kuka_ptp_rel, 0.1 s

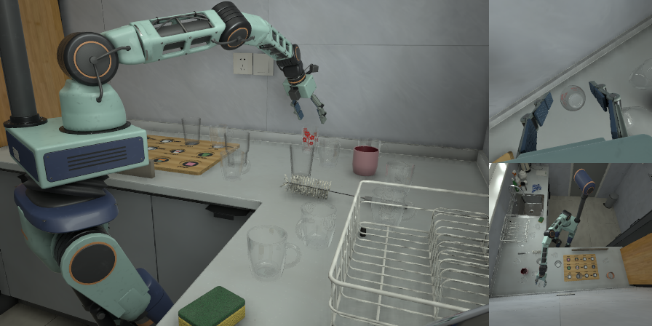R joints 8 75 42 44 126 -37 -160, 869 96 143, 57 9 -82, 15 -99 0, 88. Torso joints 380. Base. Camera -273 -868 447, 61 73 -31, 76 -65 -1

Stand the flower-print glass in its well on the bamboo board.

PTP_REL {A1 -0.06, A2 0.77, A3 -0.39, A4 0.28, A5 -0.63, A6 1.02, A7 0.71}
